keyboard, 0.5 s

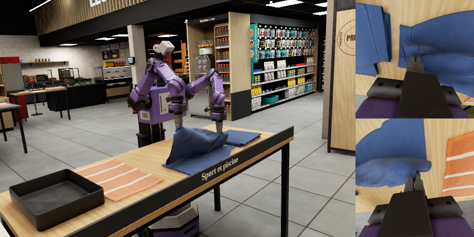R -16 331 1425, 0 100 1, -71 0 -70, 7. L 231 444 1669, -1 100 0, -70 -1 -71, 3. Base. Camera 1361, -1 20 98, 100 7 0

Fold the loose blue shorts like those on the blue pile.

R> x3 L> x3 B 1 0 0.0
